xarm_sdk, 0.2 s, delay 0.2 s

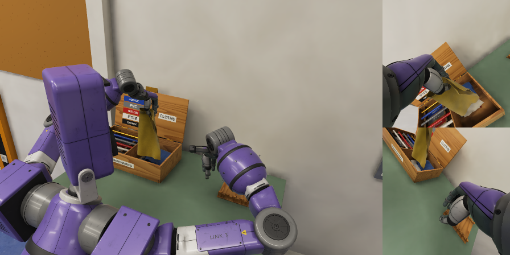R 487 -212 202, 0 0 -100, 90 43 0, 26, tips 15 26 124, 21 67 125, 4 68 125, -12 67 121. L 638 111 296, 14 -2 -99, -98 11 -14, 0, tips 15 -40 123, 21 -54 125, 4 -55 124, -13 -51 122. Base. Camera -276 -443 787, 83 33 -46, 40 -91 6
right.set_servo_cartesian([486.6, -211.6, 202.4, -179.8, 0.2, 115.8])
right.set_gripper_position(234)
right.move_thumb(14.9, 26.1, 124.0)
right.move_index(21.2, 67.4, 125.3)
right.move_middle(3.8, 67.7, 125.3)
right.move_ring(-12.1, 67.5, 121.5)
left.set_servo_cartesian([637.8, 110.7, 296.3, -171.8, -0.2, -96.5])
left.set_gripper_position(0)
left.move_thumb(14.6, -40.1, 122.6)
left.move_index(20.9, -54.0, 124.9)
left.move_middle(4.1, -55.3, 124.3)
left.move_ring(-12.9, -51.2, 121.9)
base.move(0.0, 0.0, 0.0)

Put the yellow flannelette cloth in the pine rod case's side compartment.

right.set_servo_cartesian([486.6, -211.8, 202.4, -179.8, 0.2, 115.7])
right.set_gripper_position(233)
right.move_thumb(15.0, 25.9, 124.1)
right.move_index(21.1, 66.8, 125.2)
left.set_servo_cartesian([640.6, 110.7, 287.6, -171.8, -0.2, -96.5])
left.move_thumb(16.3, -45.5, 120.9)
left.move_index(20.3, -48.9, 123.0)
left.move_middle(4.2, -55.6, 124.2)
left.move_ring(-12.9, -51.8, 121.9)
base.move(-0.1, 0.2, 0.0)
